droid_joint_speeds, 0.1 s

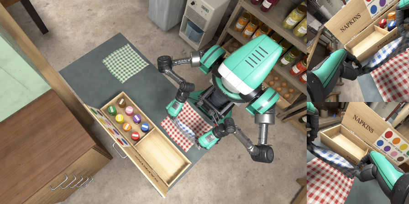R joints 95 40 -48 116 61 -99 57, 547 -93 152, 3 13 -99, 99 10 4, 0, tips 16 37 123, 17 52 124, 6 45 62, -10 43 56, -22 42 51. L joints 95 40 -48 116 61 -100 56, 545 97 152, 3 -10 -99, -99 10 -4, 0, tips 15 -37 123, 20 -51 124, 7 -45 62, -10 -43 56, -22 -42 51. Torso joints 112. Base. Camera 915 40 1264, -29 -24 -93, -73 68 5

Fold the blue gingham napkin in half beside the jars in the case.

[0.17, -0.19, -0.04, -0.51, -0.14, 0.21, -0.49, 1.00, 0.000, 0.000, 0.000, 0.000, 0.000, 0.000, 0.000, 0.000, 0.000, 0.000, 0.000, 0.000, 0.000, 0.000, 0.000, 0.22, -0.21, -0.07, -0.56, -0.09, 0.22, -0.71, 1.00, 0.000, 0.000, 0.000, 0.000, 0.000, 0.000, 0.000, 0.000, 0.000, 0.000, 0.000, 0.000, 0.000, 0.000, 0.000, 0.000, 0.000, 0.000, 0.00]
